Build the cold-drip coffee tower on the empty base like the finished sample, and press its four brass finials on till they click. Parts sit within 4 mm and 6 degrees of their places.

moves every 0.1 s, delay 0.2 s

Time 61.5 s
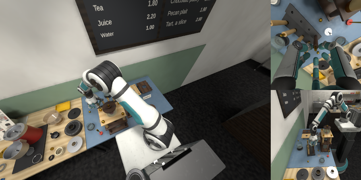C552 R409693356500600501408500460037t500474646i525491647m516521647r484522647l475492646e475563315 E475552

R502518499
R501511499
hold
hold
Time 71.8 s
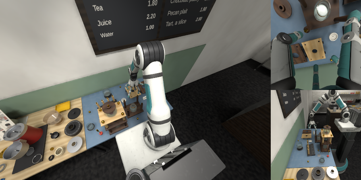C552 R499689402500600500431500573108t500433647i610464632m535548647r465549647l390464632e517551333 E475552

R529507533500533500500t500508500m493490500r507490500
R528508533500533500500t500508500m494491500r506491500
R528509533501533500500t500509500m497496500r503496500
R529511532501534500500t500510500m498497500r502497500
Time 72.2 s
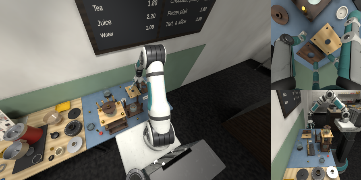C552 R512692417500600499476500597084t500443647i610464632m527538647r473538647l390464632e522559342 E475552

R529513532500534500500t500511500
R528515533500533500500t500503499m498497499r503496499
R528519533501533500500t500501500m500499500r501499500
R528523532501533499500t500502500
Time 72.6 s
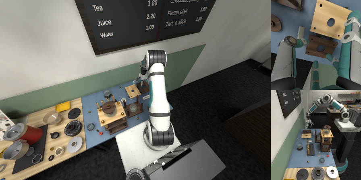C552 R524697432499600499527501596070t500455647i610464632m524534647r475534647l390464632e528569351 E475552

R528527532501533499500t500506499m498497499r502497499
R527531531501532500500t500501500m500501500r500501500
R524534528501528500500t500502500m500501500
R521535524501524500500i504499496l496499496
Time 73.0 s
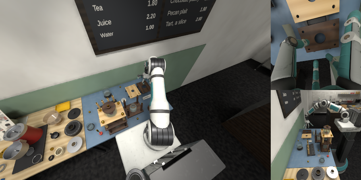C552 R536709447500600500570500572064t500458646i610464632m523532646r477532646l390464632e533586361 E475552

R514531516501518500500r499501500
R507524507501511500500
R501514502l498499497
R499505500501501500500i503499497
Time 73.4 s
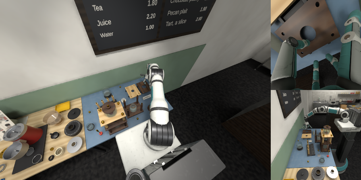C552 R544723455500600500589501546066t500459646i611464631m524533646r476533647l390465632e538610366 E475552

R499499499
Rl498499498
Rl498499498
hold
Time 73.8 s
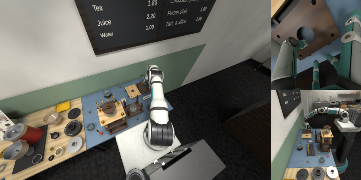C552 R544726456499600500590500543066t500459646i611464631m524533646r476534646l392465633e538614366 E475552

hold
R498499498l496499496
hold
Rl497499498
R500498499
Rl496499496
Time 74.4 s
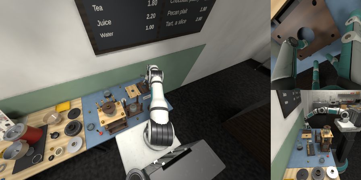C552 R544726456500600500590500544066t500459646i612464630m524533646r476534646l392465633e538613366 E475552

R500501499
R501507498
R501514497
R501517497
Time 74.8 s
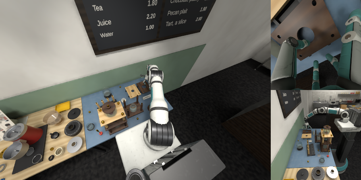C552 R544726456500600500590500544066t500459646i612464630m524533646r476534646l389464630e538614366 E475552

R500518498
R500516499500500499500
R500512498
R499505498500500500500
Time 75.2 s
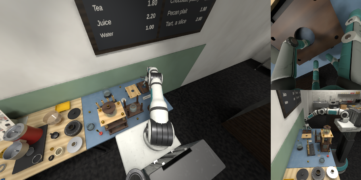C552 R544733456499600500590500544066t500459646i612464630m524533646r476534646l388464629e538620367 E475552

R500500499
R500499499
hold
Rt500502500i501500499m499498500r501498500
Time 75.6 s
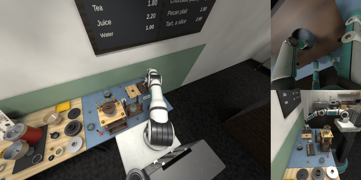C552 R544737456500600500590500544066t500459646i612464630m524533646r476534646l388464629e538624366 E475552

Rt500506500m497496500r503495500
Rt500509500m495493500r505493500
Rt500510500m494491500r506491500
Rt500503500m499498500r501498500
Rt500511495i501500499m494492496r506491496l502501502
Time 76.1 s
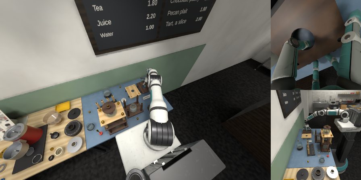C552 R544737455500600500590500544057t500464646i611464631m522530646r478530647l388464629e538624366 E475552

Rt500524487i498500501m487483490r513482490l505501504
Rt500535477i495501504m481474482r519474482l506502505
R500496499t500533479i494502505m484475484r517475483l506502505
R500489499500499500500t500533479i496502503m487474485r514474484l506502505
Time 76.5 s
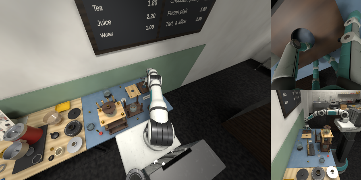C552 R544737455500600500590500544045t500470645i609465633m517525645r483525646l389464631e538624366 E475552

R499480498500497500500i497501502m489474486r511474486l506502505
R495468495500493500500i497501502m490474486l506502504
R491460492500490500500r510474486l506502504
R485456487500487500500
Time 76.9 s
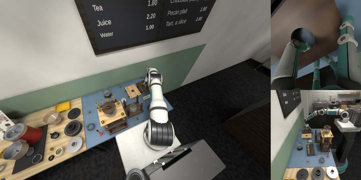C552 R544733455500600500589500545041t500471645i602467638m513525644r487524644l396466636e538620366 E475552

R479457482499484500500t500534478m491473485r509473485l506502504
R474459479499482500500
R471463476499481500500m492472485r508473485
R468466474499480501500
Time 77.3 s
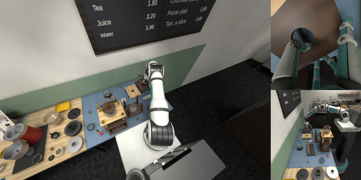C552 R538716451501600500579499562041t500471645i602467639m513525644r486524644l396467637e535598364 E475552

R466468473499479501500
R467471471499478500500m493472486r507473486
R467473469498477500500
R468475466498477500500
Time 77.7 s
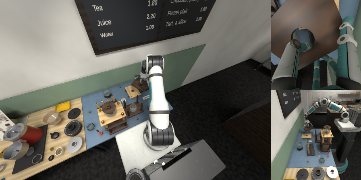C552 R524701440500600500556500583041t500471645i602467639m514524644r486524644l396467637e528579357 E475552

R470477464499478500500m494472485r506472486
R472480460499478501500
R474484457498478501500
R477488455499478500500t500534478m495472485r504472486
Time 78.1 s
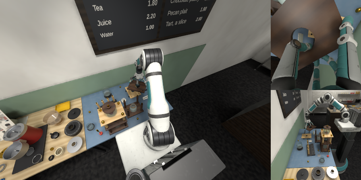C552 R510691426501600499525500597041t500471645i602467639m514524645r486524644l396467637e522564347 E475552

R480491453499479500500
R483494451498480501500m496472486
R485497451498481501500
R486500451499483500500m497472486r503472487
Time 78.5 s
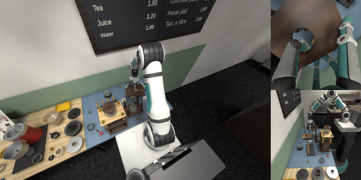C552 R500685407501600499492501600041t500470645i602467639m514524645r486524644l396466637e518553335 E475552

R487503454499486500500
R490508463499489500500
R494511474499492501500m498472486r502472487
R497513486499495501500
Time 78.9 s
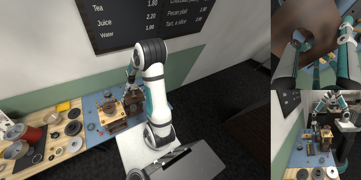C552 R493686386502600499467502594041t500470645i602467639m515524645r486524644l396466637e515545325 E475552

R500512495499498500500
R501506499m499471487r501472488
R501500499499500500500
Rr500472488
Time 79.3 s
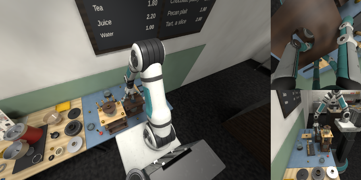C552 R491691379501600498459502591041t500470645i602467639m515524645r485524644l396466637e513546325 E475552

hold
hold
Rm500471486r499472487
R502499500
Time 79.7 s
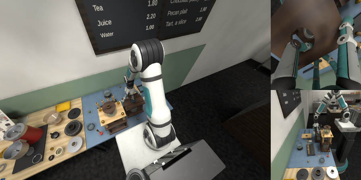C552 R491692379501600497459503591041t500470645i601467639m515524645r485524645l396466637e513546325 E475552

R503499500m501471487r498472488
R502499500
hold
Rt500535477m502471487r497472488
hold
R501500501500500501500
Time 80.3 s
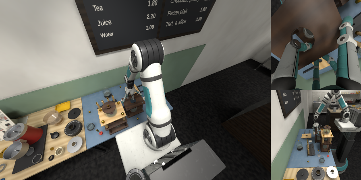C552 R491692379501600497459503591041t500470645i601467639m516523645r485523645l396466637e513546326 E475552

R500500503499499503500r496471488
R500500503
R500499501499500501500
R501499499m503471487r495471488
hold
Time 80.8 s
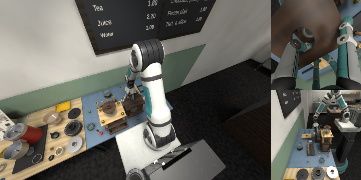C552 R491692380499600497458503591041t500470645i601467639m516523645r485523645l397466637e514547327 E475552

hold
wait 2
R501501499
R501503499
R501504499
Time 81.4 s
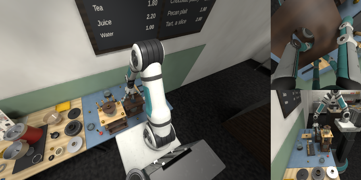C552 R491692380498600496458503591041t500470645i601467639m516523645r485523645l397466637e514547327 E475552

R501504499
R501504499
R501504499
R501505499
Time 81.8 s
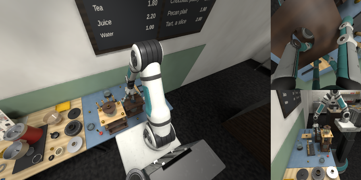C552 R491695380499600496458503591041t500470645i601467639m516523645r485523645l397466637e513548328 E475552

R501505499m504471487r494472488
R501504500
R501504500
R501504500
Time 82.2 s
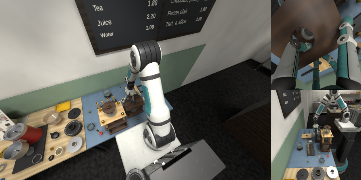C552 R491697380499600496458503591041t500470645i601467639m516523645r485523645l397466637e512549330 E475552

R501504499
R501505499
R501505499499500501500
R501503499
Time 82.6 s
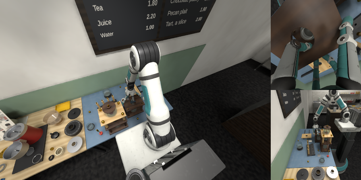C552 R491700380499600496458503591041t500470645i601467639m516523645r485523645l397466637e512551331 E475552

R502502499500500500500
hold
hold
R501499500
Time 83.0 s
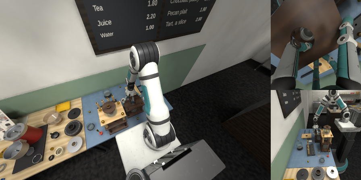C552 R491701380498600496458503591041t500470645i602467639m516523645r485523645l396466636e512552332 E475552

hold
hold
hold
hold
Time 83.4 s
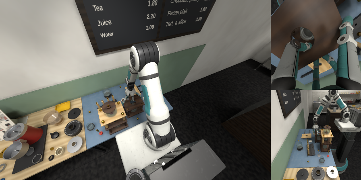C552 R491700380498600496458503591041t500470645i601467639m516523645r485523645l396466636e512552332 E475552

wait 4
Rt500527485m499480492r499481493l504501503
Rt500508497i500500501m500494499r500495499l501500501
Rt500499500m501500500r499500500l501500500
Rm501500500r499500500l501500500
Ri502499499m501500500r498500500
Rt500500499i503499498m502500500r498500500
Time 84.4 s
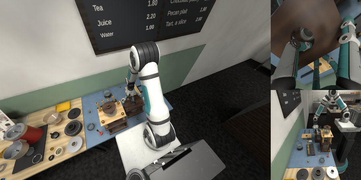C552 R491700380498600496458503591044t500467646i602467638m515524645r485524645l396466636e512551332 E475552

Rt500498500i499500501m503502500r497502500l501501501
Rt500493500i502500499m507508500r493507500l497499499
Rt500491501i505498496m508509501r492509501l495499497
Rt500494500i505499496m506507501r494507501l493498495
Rt500498500m503503501r497503501
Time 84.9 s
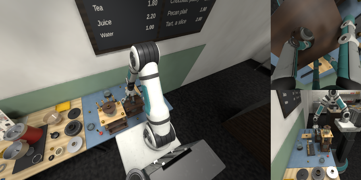C552 R491701380498600496458503591055t500462646i603466637m520529645r480528645l394465635e512551332 E475552

Ri504499497
R501497500l497499497
R501492499i504499496
R501485498i504498496
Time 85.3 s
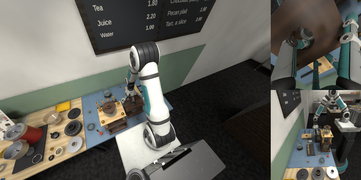C552 R491700380498600496458503591066t500458646i608465634m524533646r476533646l389464631e512551332 E475552

R502479498
R501477500
R501485500
Ri501500499
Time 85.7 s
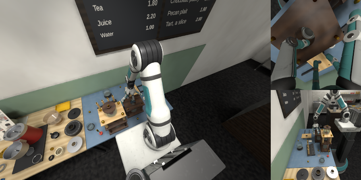C552 R491694380498600496458503591066t500459646i612463630m524534647r476533646l387463629e513548328 E475552

hold
hold
Rr500501500
Rt500492503i496501504m505506503r495507503l505501504
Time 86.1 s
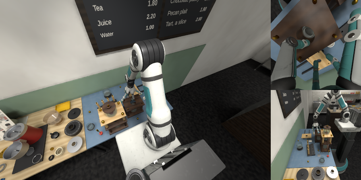C552 R491691380498600496458503591066t500459646i613463629m524534647r476533646l387463629e514547326 E475552

Rt500476505i487504510m514520504r485520504l513504510
Rt500461502i478507515m523532502r477532502l522507515
Rt500462498i477508514m524533497r476532498l523508514
Rt500476496r484522496
Rt500488496i491503504
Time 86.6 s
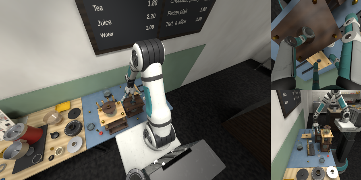C552 R491691380498600496458503591109t500436651i602467638m536550651r463550651l398467638e514546326 E475552

Rt500495498r497504498
hold
hold
hold
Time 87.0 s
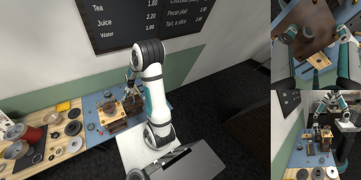C552 R491691380498600496458503591158t500411647i586472646m552572647r448572647l414472646e514546326 E475552

R496492499500499500500t500506500i496501500m498497500r502497500l504501500
R489484498500497500500t500510500i493502500m496494500r504494500l507502500
R476481498501495500500t500512500i491503500m494492500r506492500l509503500
R464482497501494500500t500510500i490503500m494491500r506492500l510503500
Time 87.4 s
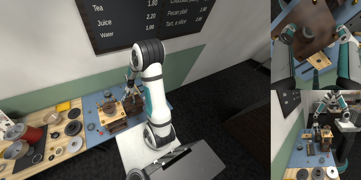C552 R491691380498600496458503591158t500410646i585472646m553572647r447572646l414472647e514546325 E475552

R454485496500492501500t500507500i490503500m494491500r506492500l510503500
R450488496500490501500t500505500i489504500m494491500r507491500l510503500
R449491494500490500500t500504500i489504500m493491500r507491500l510503500
R449492492501489500500t500505500i489504500m493491500r507491500l511503500
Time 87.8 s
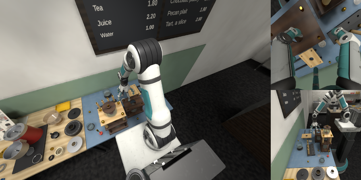C552 R475683379498600496449502586136t500425646i572476647m545561647r455562647l427476647e509545321 E475552

R449494490501488501500t500506500i489503500m493491500r507491500l511504500
R449495487501488501500t500508500i489503500m493491500r507491500l511504500
R450497484500488501500t500508500i489504500m493491500r507490500l511504500
R451499482500487501500t500509500i489504500m493490500r507490500l511503500
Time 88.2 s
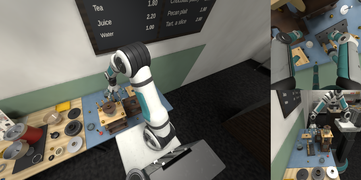C552 R452680376499600497436502576114t500431647i560481647m537551647r463551647l440480647e500547319 E475552

R452501480501487501500t500509500i489504500m493490500r507490500l511503500
R453503478501487501500t500509500i495501500m497496500r503496500l505502500
R455505475501487501500t500509500i495501500m497496500r503496500l505502500
R457507472500487501500t500510500i497501500l504501500
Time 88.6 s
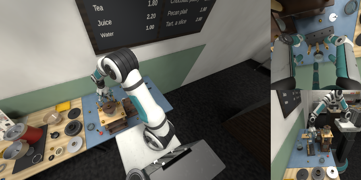C552 R430680368500600498422501563089t500442647i547485647m529540647r471540647l452484647e490552317 E475552

R460510469500487501500t500503500i494502499m497495499r503495499l506502499
R464514466501487501500t500515496i477508492m486480492r514480492l523507492
R469518463501488500500t500502500i500501500m500499500r500499500l501500500
R474521460500488500500t500503500i499500500m499499500r501499500l501501500
